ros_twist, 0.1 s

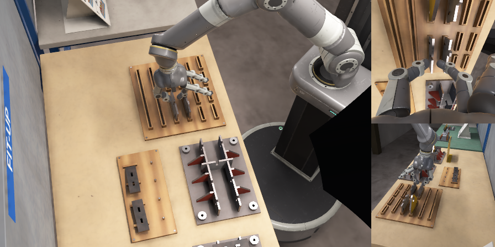R 402 -396 96, -10 7 -99, -80 58 12, 16, tips 0 -20 176, 30 124 157, 0 19 178, -30 125 157. Base. Camera 1134 242 1477, -41 -33 -85, -66 75 3

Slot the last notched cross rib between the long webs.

twist: {linear: {x: -0.010, y: -0.002, z: -0.071}, angular: {x: 0.00, y: 0.00, z: 0.00}}
gripper: {position: 0.015}
thumb: {thumb_x: 0.000, thumb_y: 0.000, thumb_z: 0.000}
index: {index_x: 0.000, index_y: 0.000, index_z: 0.000}
middle: {middle_x: 0.000, middle_y: 0.000, middle_z: 0.000}
ring: {ring_x: 0.000, ring_y: 0.000, ring_z: 0.000}
cmd_vel: {linear: {x: 0.000, y: 0.000}, angular: {z: 0.00}}
